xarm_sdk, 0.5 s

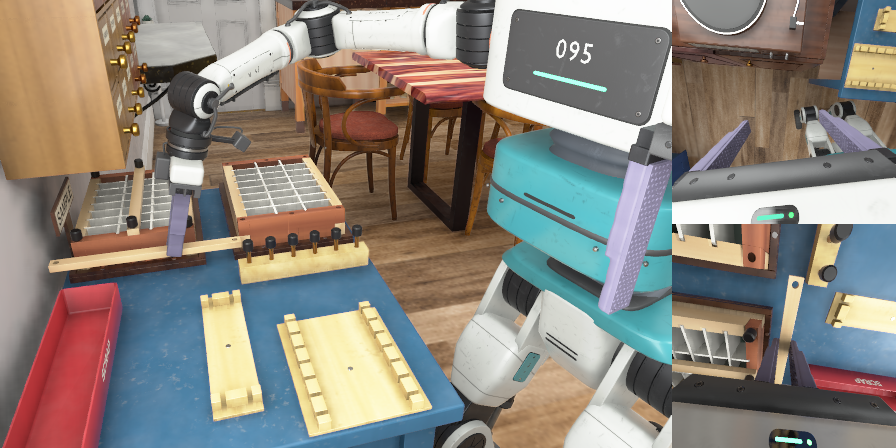R 535 -414 807, 24 -5 -97, 22 97 0, 19. L 330 290 1029, 0 0 -100, 0 -100 0, 128. Base. Camera 676 406 1263, -43 -77 -47, -87 49 0
right.set_servo_cartesian([534.8, -413.5, 807.0, 179.8, 14.1, 167.0])
right.set_gripper_position(126)
left.set_servo_cartesian([330.1, 290.2, 1028.5, -180.0, 0.1, 0.0])
left.set_gripper_position(850)
base.move(0.0, 0.0, 0.0)

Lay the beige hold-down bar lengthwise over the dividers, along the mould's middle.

right.set_servo_cartesian([467.7, -442.7, 874.5, 179.8, 13.7, 141.9])
right.set_gripper_position(61)
left.set_servo_cartesian([330.2, 289.9, 1029.2, -180.0, 0.0, 0.0])
